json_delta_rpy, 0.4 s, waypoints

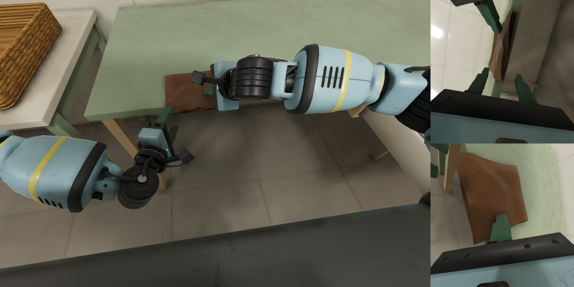R 622 -48 820, 67 35 -66, 70 0 72, 0. L 543 66 798, 94 -29 -18, -19 -1 -98, 56. Base. Head -8 58. Camera 216 -10 1179, 52 -7 -85, -14 -99 0

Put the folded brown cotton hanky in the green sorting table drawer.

{"right": {"position": {"x": -0.5, "y": -0.6, "z": -2.9}, "rotation": {"roll": -0.1, "pitch": 0.4, "yaw": -0.1}}, "left": {"position": {"x": 4.3, "y": -0.2, "z": -0.9}, "rotation": {"roll": 0.0, "pitch": 0.0, "yaw": -0.1}}, "base": {"forward": 0.1, "left": 0.5, "turn_left": 0.0}, "head": {"pan": 0.1, "tilt": -0.1}}
